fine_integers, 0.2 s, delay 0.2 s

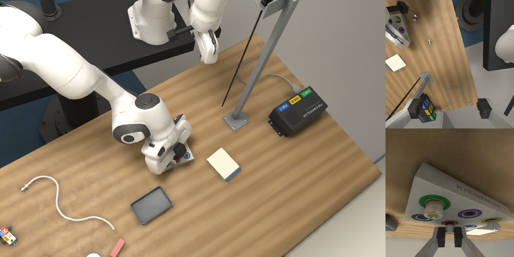R 605 201 37, 40 24 -88, -51 86 0, 13. L 370 362 290, 0 -1 -100, -99 17 -1, 80. Camera 989 -99 1262, -34 29 -90, 43 89 13
60487,20071,3666,-7136,25709,1733,1260,37013,36181,28990,20239,-23989,157,8000

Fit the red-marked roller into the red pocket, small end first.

60486,20053,3410,-7135,25698,1736,2660,37018,36182,28987,20237,-23988,156,8000
